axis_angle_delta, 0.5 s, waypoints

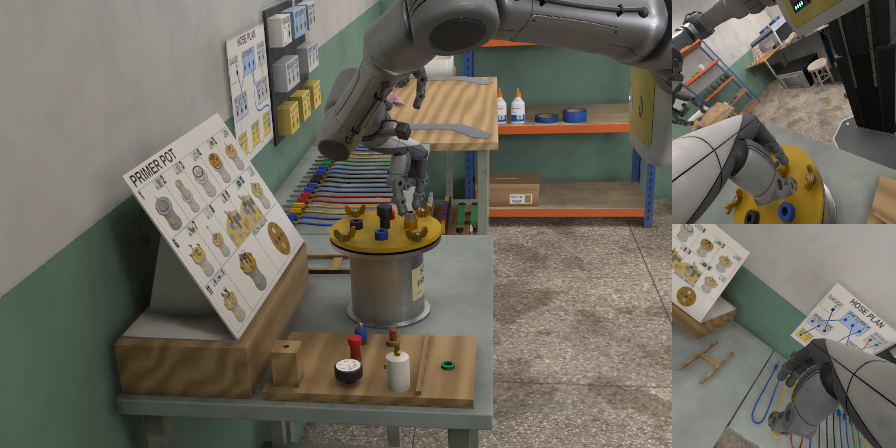R 562 -372 302, 0 0 -100, 100 1 0, 44, tips 14 20 134, 26 81 135, 7 81 136, -11 44 71. L 508 91 225, -1 -2 -100, 49 87 -2, 10, tips 16 -33 134, 17 -71 135, 6 -47 80, -11 -43 71. Base. Camera 365 1463 687, 18 -92 -34, -98 -17 -6

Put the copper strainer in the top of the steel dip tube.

right position: 0.0 0.1 0.0; rotation: -0.99 0.08 -0.11 0.1; gripper: 4.5; thumb: 0.0 0.0 0.0; index: 0.0 0.0 0.0; middle: 0.0 0.0 0.0; ring: 0.0 0.0 0.0
left position: 0.0 12.9 -8.1; rotation: -0.89 0.46 0.02 2.2; gripper: 1.0; thumb: -0.1 0.1 0.1; index: -0.1 0.1 0.0; middle: 0.0 0.0 0.0; ring: 0.0 0.0 0.0
base: 0.0 0.0 0.0
